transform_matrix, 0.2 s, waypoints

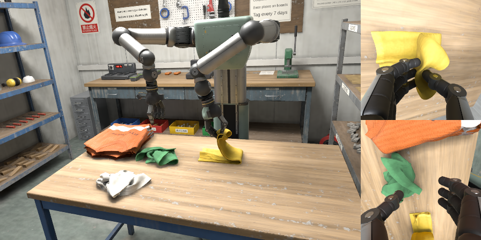R 411 -309 985, 0 0 -100, -100 1 0, 65, tips 0 -42 145, 23 40 146, 0 40 146, -23 40 146. L 445 32 935, 0 29 -96, -1 96 29, 8, tips 0 11 143, 23 -10 145, 0 -14 146, -23 -11 145. Base. Camera 1663 291 1449, -89 -33 -33, -32 94 -8
right matrix: -0.015 -1.000 -0.002 0.411 -1.000 0.015 0.004 -0.309 -0.004 0.002 -1.000 0.985; gripper: 0.065; thumb: 0.000 -0.042 0.145; index: 0.023 0.040 0.146; middle: 0.000 0.040 0.146; ring: -0.023 0.040 0.146
left matrix: -1.000 -0.006 -0.004 0.445 -0.007 0.957 0.290 0.032 0.002 0.290 -0.957 0.935; gripper: 0.008; thumb: 0.000 0.011 0.143; index: 0.023 -0.010 0.145; middle: 0.000 -0.014 0.146; ring: -0.023 -0.011 0.145
base: 0.000 0.000 0.000

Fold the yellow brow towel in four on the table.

right matrix: -0.015 -1.000 -0.002 0.411 -1.000 0.015 0.003 -0.309 -0.003 0.002 -1.000 0.985; thumb: 0.000 -0.041 0.145; index: 0.023 0.041 0.146; middle: 0.000 0.041 0.147; ring: -0.023 0.041 0.146
left matrix: -1.000 0.002 0.001 0.445 0.002 0.947 0.321 0.007 0.000 0.321 -0.947 0.913; gripper: 0.000; thumb: 0.000 0.006 0.141; index: 0.023 -0.008 0.144; middle: 0.000 -0.009 0.145; ring: -0.023 -0.009 0.144
